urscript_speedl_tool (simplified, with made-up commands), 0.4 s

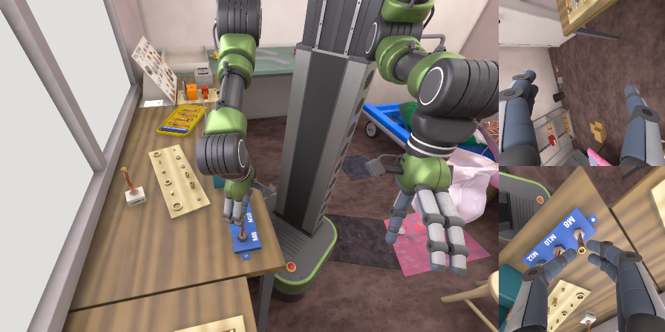R -16 483 368, 0 100 -9, -39 -8 -92, 15, tips 0 -17 145, 12 15 146, -12 16 146. L 261 329 194, -13 71 -70, 13 71 69, 126, tips 0 75 145, 12 -74 147, -12 -74 147. Base. Camera 601, 1 65 76, 100 -1 0

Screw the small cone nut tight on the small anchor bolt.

right: speedl(in_tool([0.002, 0.013, -0.001, 0.08, 0.16, -2.16]), a=5)
right: rq_move(223)
right: set_thumb([0.000, 0.000, 0.000])
right: set_index([0.000, 0.000, 0.000])
right: set_middle([0.000, 0.000, 0.000])
left: speedl(in_tool([-0.001, 0.000, 0.000, 0.00, 0.00, 0.00]), a=5)
left: rq_move(0)
left: set_thumb([0.000, 0.000, 0.000])
left: set_index([0.000, 0.000, 0.000])
left: set_middle([0.000, 0.000, 0.000])
set_base([0.000, 0.000, 0.000])
